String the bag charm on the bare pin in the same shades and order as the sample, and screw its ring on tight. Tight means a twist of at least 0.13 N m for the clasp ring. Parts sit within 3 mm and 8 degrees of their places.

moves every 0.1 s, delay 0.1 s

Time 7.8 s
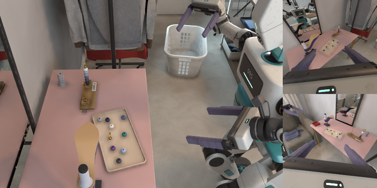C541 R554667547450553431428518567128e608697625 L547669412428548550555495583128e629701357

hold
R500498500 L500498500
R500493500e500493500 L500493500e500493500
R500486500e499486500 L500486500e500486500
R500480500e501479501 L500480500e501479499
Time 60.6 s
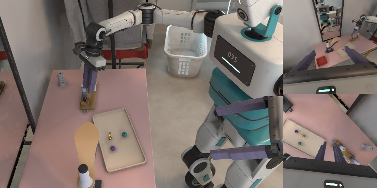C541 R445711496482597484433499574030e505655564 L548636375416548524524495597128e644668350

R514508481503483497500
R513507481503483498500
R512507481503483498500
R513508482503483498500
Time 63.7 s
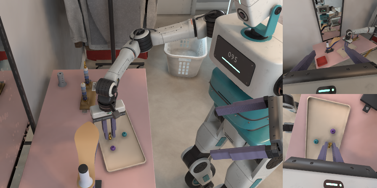C541 R470742460500600500407500464009e501666528 L548636375416548524524495597128e643668350

hold
hold
R500496500
R500488500
R500475500
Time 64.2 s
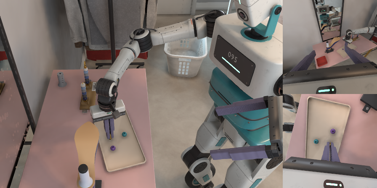C541 R470742460500600500407500464005e501666528 L548636375416548524524495597128e643668350

R499462501500499500500
R497457505500495500500
R493460512500490500500
R489469518501486499500
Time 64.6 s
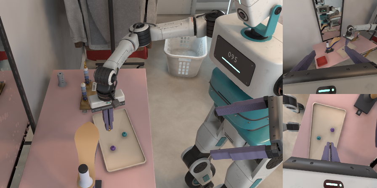C541 R470729460500600500407499463005e499659530 L548636375416548524524495597128e643668350

R487481520501483499500
R487489521500483500500
R486492522500482500500
R486492522500482500500
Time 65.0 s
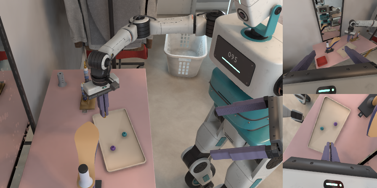C541 R464717469500600500420500440005e499654536 L548636375416548524524495597128e643668350

R486492522500482500500
R486492522500482500500
R486491522501482500500
R486491522501482500500
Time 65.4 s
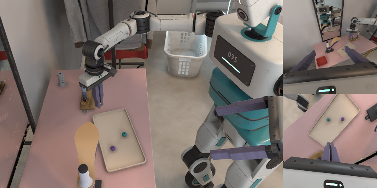C541 R458714479500600500439500420005e499652542 L548636375416548524524495597128e643668350

R487492521500482500500
R487492522500482500500
R486491522500482500500
R486491522500482500500
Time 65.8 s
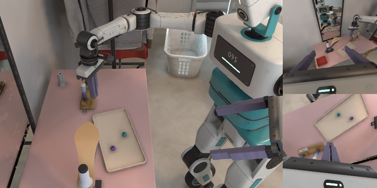C541 R452710488500600500463500407005e500650546 L548636375416548524524495597128e643668350

R486492522500482501500
R486492522501482501500
R486492522501482500500
R486492521500482500500
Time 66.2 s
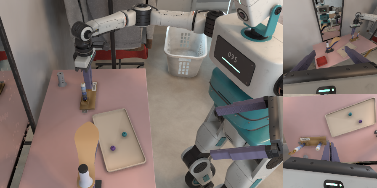C541 R446706498500600500490500400005e500648549 L548636375416548524524495597128e643668350

R486492521500482500500
R486491522500482500500
R487491522501482500500
R489500518501485501500
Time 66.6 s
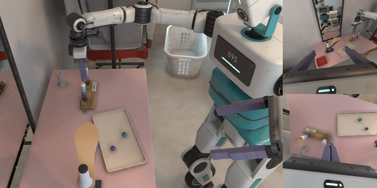C541 R440702508500600500518500402005e501646550 L548636375416548524524495597128e643668350

R492514512500490501500
R496520506500495500500
R498516502
R500509500
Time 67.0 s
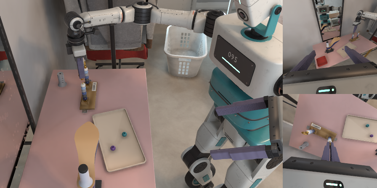C541 R436706513500600500533500406005e501647551 L548636375416548524524495597128e644668350

R500504500
R500501500
hold
hold
